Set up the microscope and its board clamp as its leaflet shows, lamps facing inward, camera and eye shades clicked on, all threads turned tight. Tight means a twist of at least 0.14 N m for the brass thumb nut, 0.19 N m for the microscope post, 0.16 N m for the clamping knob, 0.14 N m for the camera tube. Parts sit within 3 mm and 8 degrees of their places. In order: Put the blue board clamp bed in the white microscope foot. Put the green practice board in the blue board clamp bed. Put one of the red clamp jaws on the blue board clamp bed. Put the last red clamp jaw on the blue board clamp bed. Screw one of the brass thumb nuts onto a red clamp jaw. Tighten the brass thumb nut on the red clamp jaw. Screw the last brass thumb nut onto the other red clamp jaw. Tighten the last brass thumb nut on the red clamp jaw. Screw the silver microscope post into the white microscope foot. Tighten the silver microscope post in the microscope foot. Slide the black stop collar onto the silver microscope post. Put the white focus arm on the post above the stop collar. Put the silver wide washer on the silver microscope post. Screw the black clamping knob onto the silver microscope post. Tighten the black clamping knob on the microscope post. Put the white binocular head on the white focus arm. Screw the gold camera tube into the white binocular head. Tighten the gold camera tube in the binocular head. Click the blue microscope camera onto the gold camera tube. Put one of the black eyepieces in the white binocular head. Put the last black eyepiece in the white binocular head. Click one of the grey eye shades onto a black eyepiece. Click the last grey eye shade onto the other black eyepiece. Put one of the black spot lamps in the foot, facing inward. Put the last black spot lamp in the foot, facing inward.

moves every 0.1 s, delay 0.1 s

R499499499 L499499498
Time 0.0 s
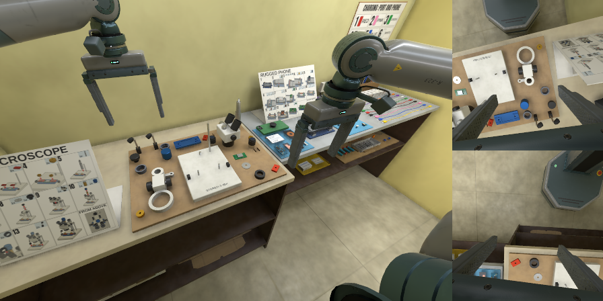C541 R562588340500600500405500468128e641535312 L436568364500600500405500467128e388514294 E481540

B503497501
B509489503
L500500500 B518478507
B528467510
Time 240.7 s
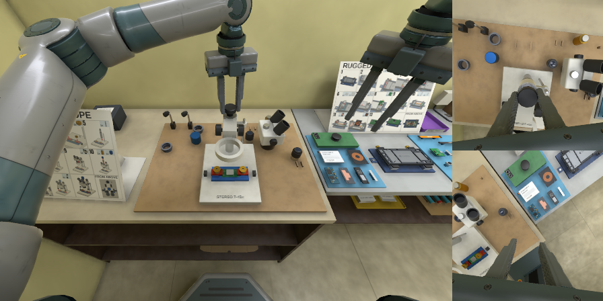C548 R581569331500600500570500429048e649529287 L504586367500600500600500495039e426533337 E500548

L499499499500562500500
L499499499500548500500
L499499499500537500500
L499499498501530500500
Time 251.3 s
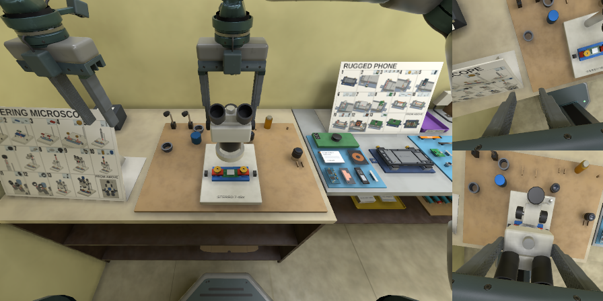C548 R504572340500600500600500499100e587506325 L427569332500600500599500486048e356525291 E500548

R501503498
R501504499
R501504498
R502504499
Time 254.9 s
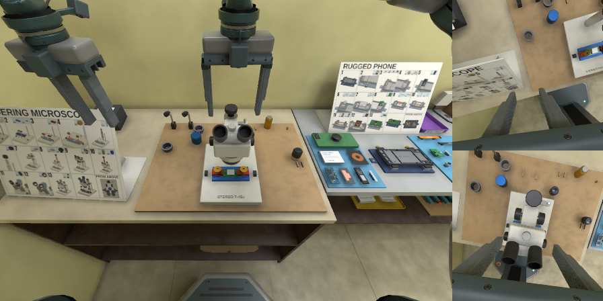C548 R509566346500600500599500513107e591507324 L427569332500600500599500486048e356525292 E500548

R534495549500475500500
R535498550501475500500
R535500550501475500500
R535502550501475500500
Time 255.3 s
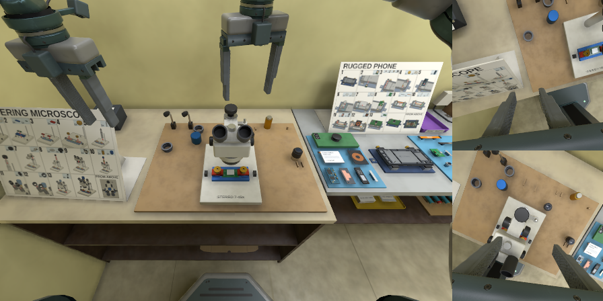C548 R518565360499600499593501536107e595512325 L427569332500600500599500486048e356525292 E500548

R535506550501475500500
R534512549501474500500 L501499499
R533520547501474499500
R531527545501474499500
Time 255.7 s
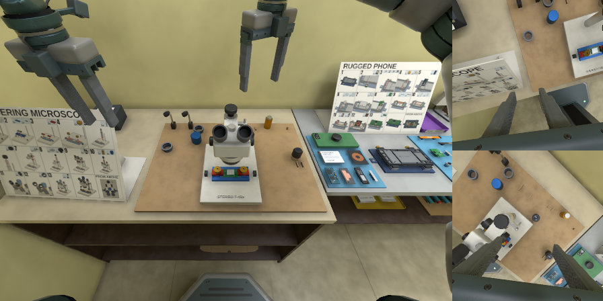C548 R528567375499600499580501560107e596519327 L427569332500600500599500486048e356525292 E500548

R528535540501475499500
R525541537501475500500
R523546533501475500500
R522549531501474500500
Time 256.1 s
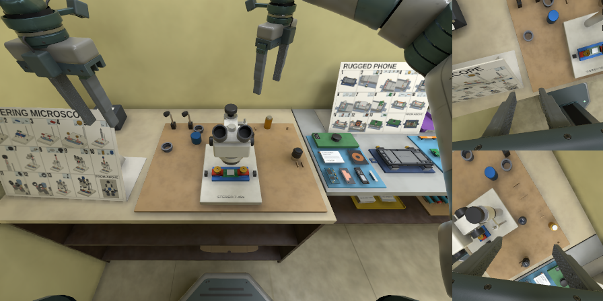C548 R538580390500600499558501581107e596527330 L427569332500600500599500486048e356525292 E500548

R521550530502474500500
R520550529501474500500
R520550529501475500500
R520550528501475500500
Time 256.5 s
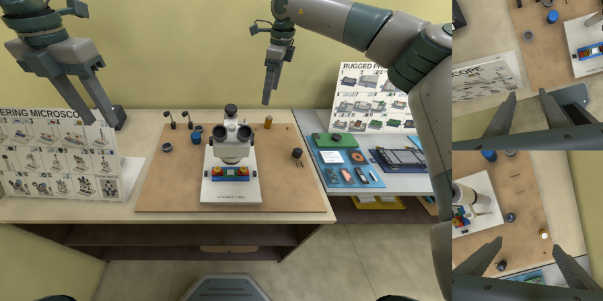C548 R544596399500600499533501594107e595537332 L427569332500600500599500486048e356525292 E500548

R518550526501476500500
R517548523501477500500
R512543516501480500500
R508536509501485500500
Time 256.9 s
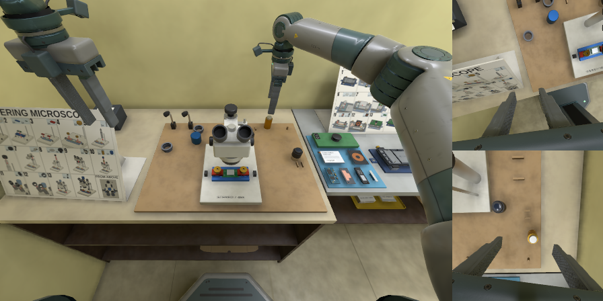C548 R549609406500600499511501599107e593546334 L427569331500600500599500486048e356525291 E500548

R504524504501491500500
hold
hold
hold
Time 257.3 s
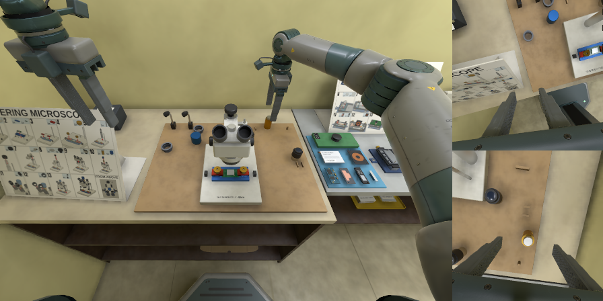C548 R550617408500600500501501600107e592549334 L427569331500600500599500486048e356525291 E500548

hold
R500508499500500500460
R500517499500500500460
R500526498500500500460
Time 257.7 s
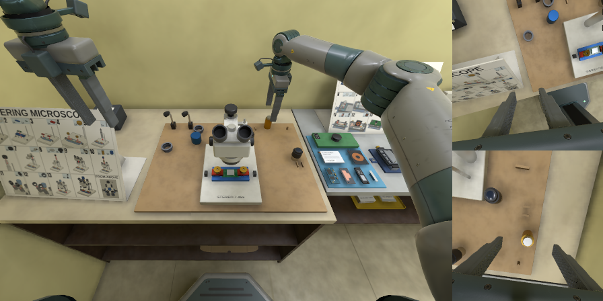C548 R550619408500600500501500600067e592550334 L427569331500600500599500486048e356525292 E500548

R500529499501500500481
R500526499
R501522498
R501514498
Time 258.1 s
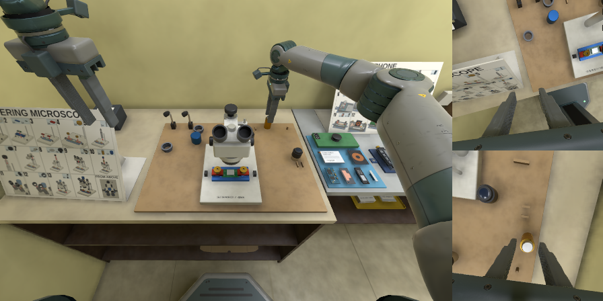C548 R550627408500600500501500600048e592555334 L427569331500600500599500486048e356525291 E500548

R501507499500500500500
hold
R500500499
hold
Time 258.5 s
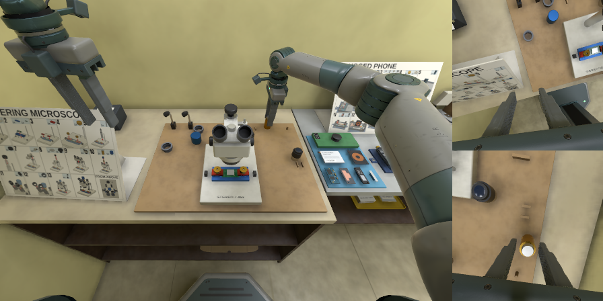C548 R550630408500600500501500600048e592556334 L427569331500600500599500486048e356525291 E500548

hold
R501499499500500500473
hold
hold
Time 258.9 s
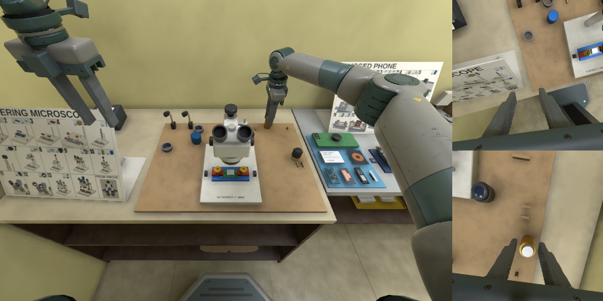C548 R550630408500600500501500600031e592556334 L427569331500600500599500486048e356525291 E500548

R501497499
R500487498500497500500e498490500
R499473497500494500500e499485500
R496458491500488500500e503475498
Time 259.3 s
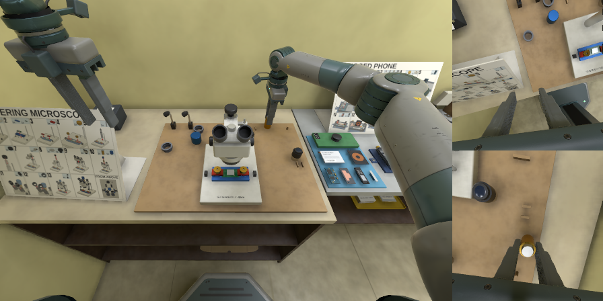C548 R550626408500600500497500600031e592554334 L427569331500600500599500486048e356525291 E500548

R491447485500482500500e505473497
R487444479500478500500e505470497
R485442476500476500500
R484442474499475500500
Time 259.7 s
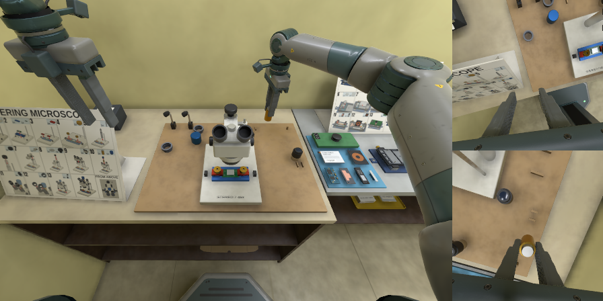C548 R546611403500600501478500597031e595544333 L427569331500600500599500486048e356525291 E500548

R484442473499475500500
R483442473499475500500
R483443473500475500500
R483443473500475500500
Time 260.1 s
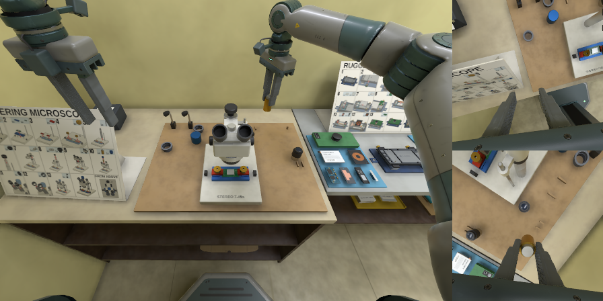C548 R540591394500600500449500586031e597535331 L427569331500600500599500486048e356525291 E500548

R483443472500475500500
R482445470499475500500
R479448467499475500500
R476454462499475500500e493470494
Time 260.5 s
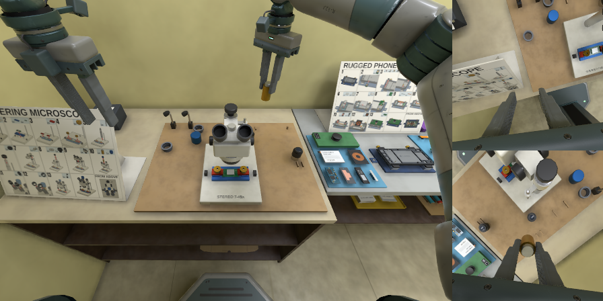C548 R534574385500600500428500569031e596526329 L427569332500600500599500486048e356525292 E500548

R473461458499475500500e494468492
R470470453500475500500e495472493
R468479449500475501500e496481495
R466488447499475501500
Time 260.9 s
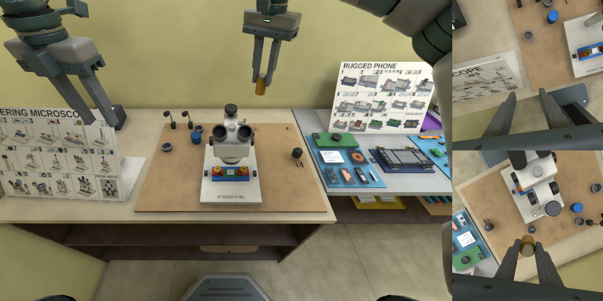C548 R526566374500600501414500550031e595517327 L427569332500600500599500486048e356525292 E500548

R466494446499476500500
R465498446499476500500
R465500446499476500500
R466503448499476501500
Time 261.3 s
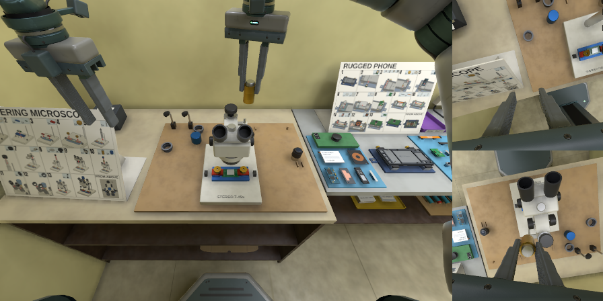C548 R513565355500600500403500523031e592515327 L427569332500600500599500486048e356525292 E500548

R470508452499477501500
R477514462500481500500
R484517473500486500500
R491514484499491500500
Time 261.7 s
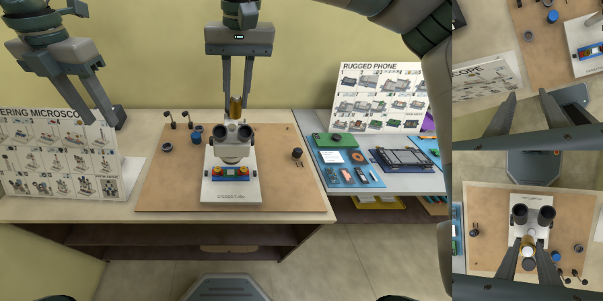C548 R506568345500600501400500504031e588516329 L427569332500600500599500486048e356525292 E500548

hold
hold
R501500498
Re501498499
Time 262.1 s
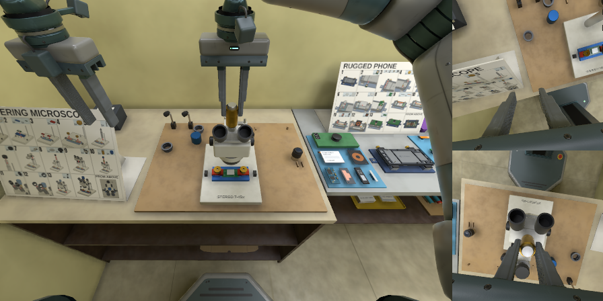C548 R505571343500600499400500500031e587518330 L427569332500600500599500486048e356525292 E500548

hold
hold
hold
hold
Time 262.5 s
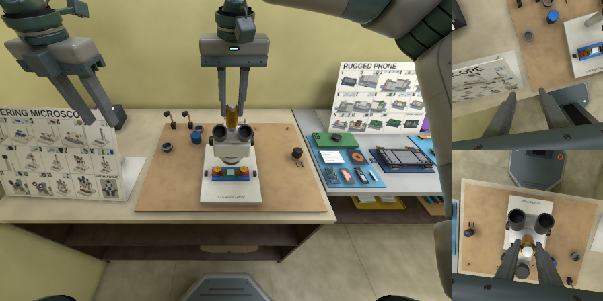C548 R505571343500600500400500500031e587517329 L427569332500600500599500486048e356525292 E500548

R501500499501500500500
R502502499
R502504499
R502505499
R501506499
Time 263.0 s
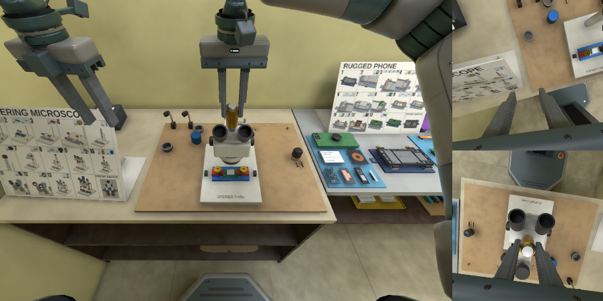C548 R505572343500600500400500500031e588518330 L427569332500600500599500486048e356525292 E500548

R501506499
R501507499
R501507499
R501506499
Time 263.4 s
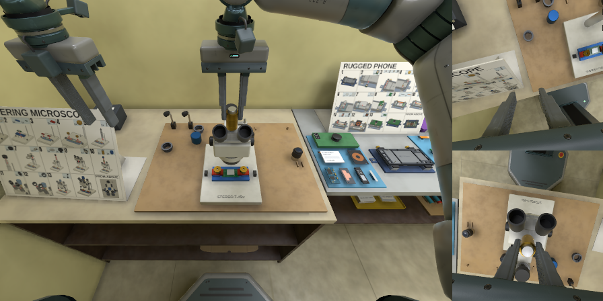C548 R505575343500600500400500500031e588519330 L427569332500600500599500486048e356525292 E500548

R501504499
hold
hold
R501501499500523500500
R501500499500546500500
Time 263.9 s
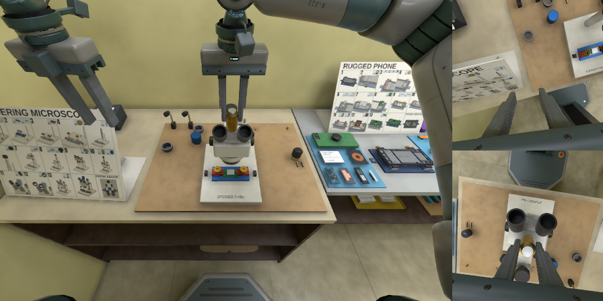C548 R505575343500600500400500504031e588519330 L427569332500600500599500486048e356525292 E500548

R501499499500566500500e501484494
R501499499500574500500
R501499499500577500500e500478491
R501499499500577500500
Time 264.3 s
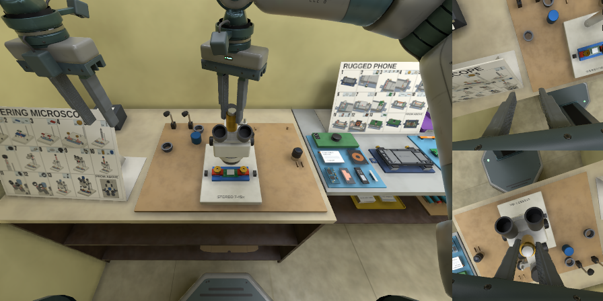C548 R505575343500600500421500562031e588514328 L427569332500600500599500486048e356525292 E500548

R501499499500577500500e499476490
R501499499500577500500
R501499499500577500500
R501499499500577500500e496476489
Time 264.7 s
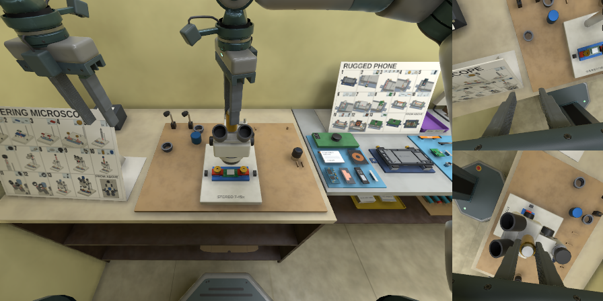C548 R505575343500600500503500600031e588506325 L427569332500600500599500486048e356525292 E500548

R502499499500577500500
R502499499500577500500
R502499498500577500500e493474486
R502500498500577500500
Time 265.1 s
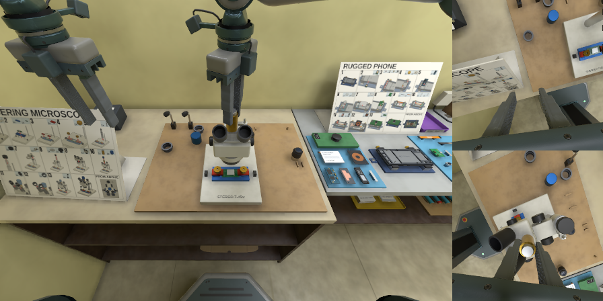C548 R505575343500600500569500573031e587499321 L427569332500600500599500486048e356525292 E500548

R501499498500577500500
R501499498500577500500e488472484
R501499498500577500500
R501499498500578500500
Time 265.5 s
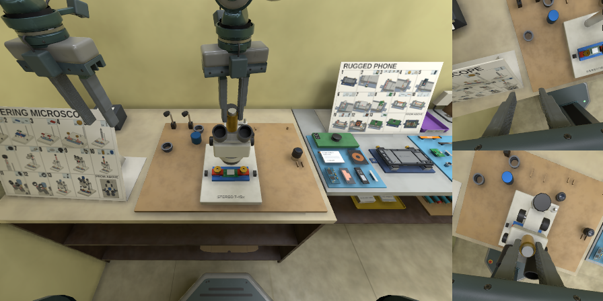C548 R505575343500600500599500488031e584489315 L427569332500600500599500486048e356525292 E500548

R501499498500578500500
R501499498500577500500e480471479
R501499498500577500500
R501499498500573500500
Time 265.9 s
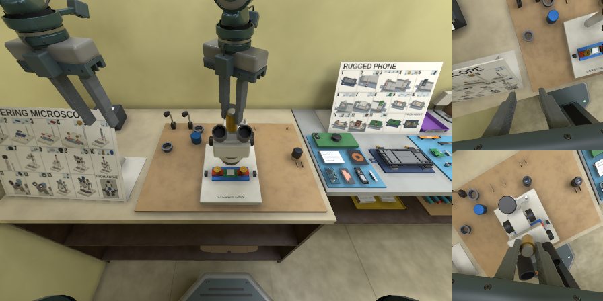C548 R505575343500600500566500425031e578480309 L427569332500600500599500486048e356525292 E500548

R501499498500554500500
R501499498500532500500
hold
hold
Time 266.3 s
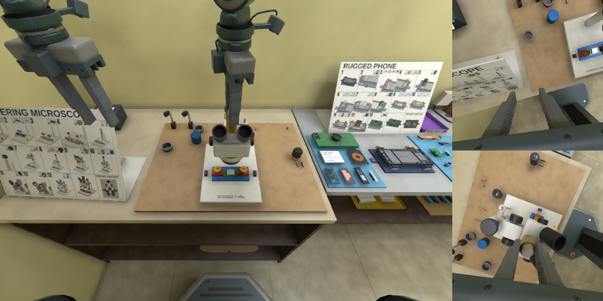C548 R505575343500600500516500401031e574475304 L427569332500600500599500486048e356525292 E500548

hold
hold
R501500499500500500510
R501500499500496500507
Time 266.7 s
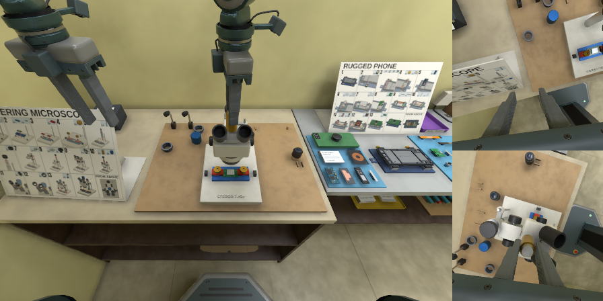C548 R505575343500600500513500401034e574475304 L427569332500600500599500486048e356525292 E500548

R501500499500478500500
R501499499500456500500
R501499499500438500500
R502499499500430500500
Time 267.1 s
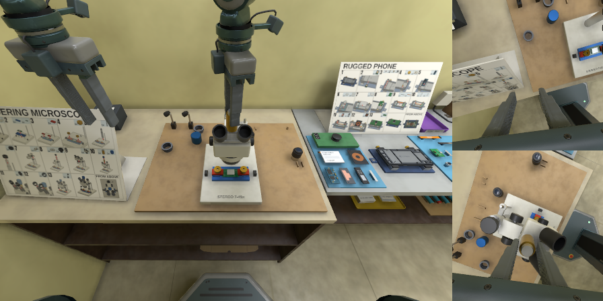C548 R505575343500600500539500408038e578479308 L427569332500600500599500486048e356525292 E500548

R502499499500427500500e517530523
R501499499500426500500
R501500499500426500500
R501500499500426500500
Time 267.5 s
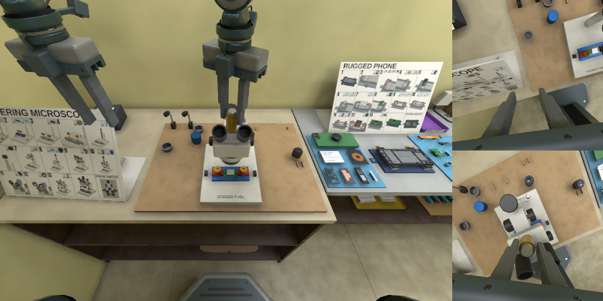C548 R505575343500600500593500462038e583488314 L427569332500600500599500486048e356525292 E500548

R501500499500426500500e510529518
R501499499500426500500
R501499499500426500500
R501499499500426500500
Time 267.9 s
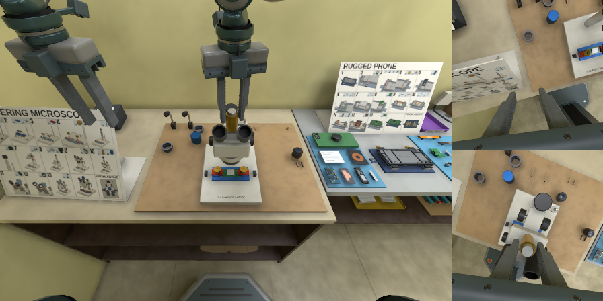C548 R505575343500600500592500540038e586496320 L427569332500600500599500486048e356525292 E500548

R501500499500425500500e505527515
R501500499500425500500
R501499499500425500500
R501499499500426500500
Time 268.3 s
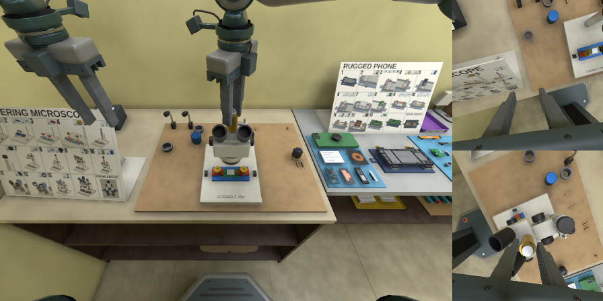C548 R505575343500600500525500597038e588505324 L427569332500600500599500486048e356525292 E500548

R501499499500426500500e502525511
R501500499500426500500
R501500499500426500500
R501499499500426500500e499522509
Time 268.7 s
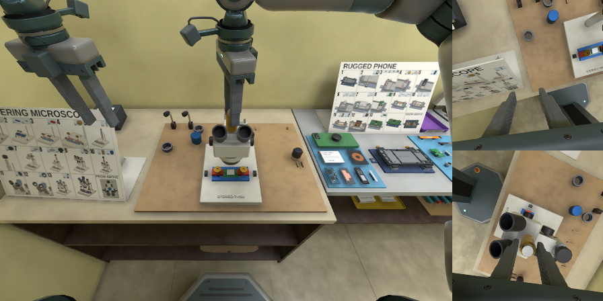C548 R505575343500600500457500590038e588512327 L427569332500600500599500486048e356525292 E500548

R501499499500426500500
R501499499500425500500
R502500498500425500500
R501500499500425500500e497520508
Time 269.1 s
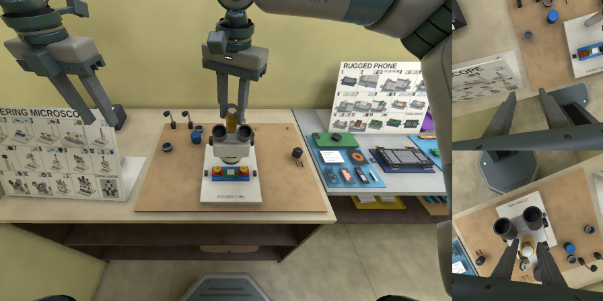C548 R505575343500600500405500532038e588519330 L427569332500600500599500486048e356525292 E500548

R501500499500426500500
R501499499501426499500
R501499499501426500500
R501499498501427500500
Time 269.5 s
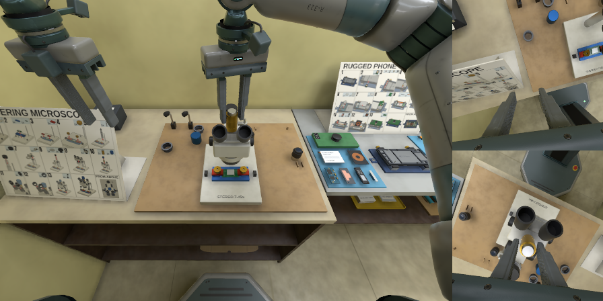C548 R505575343500600500411500454038e588525332 L427569332500600500599500486048e356525292 E500548

R501499499500436500500e496515505
R501500499500447500500
R501500499500456499500
R501499498500462500500e490528508
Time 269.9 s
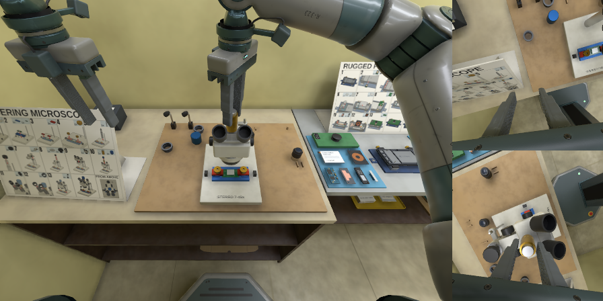C548 R505575343500600500465500406038e587529333 L427569332500600500599500486048e356525292 E500548

R501499499500474500500
hold
Re495512503
hold
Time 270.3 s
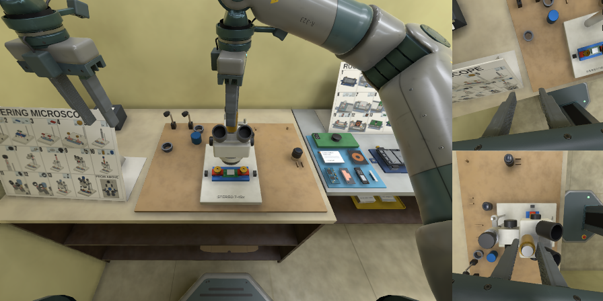C548 R505575343500600499487499401038e585536335 L427569332500600500599500486048e356525292 E500548

hold
R501499498501500500500
hold
hold
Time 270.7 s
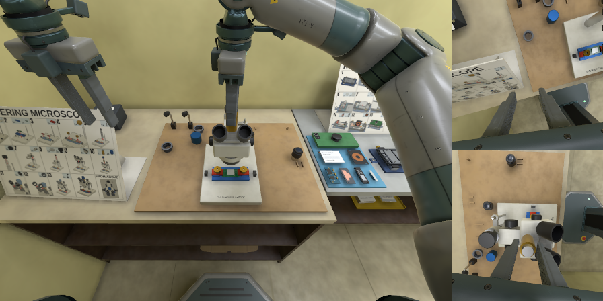C548 R505575343500600500487500401038e584536335 L427569332500600500599500486048e356525292 E500548

R501499499
R501499499500500500483
hold
hold
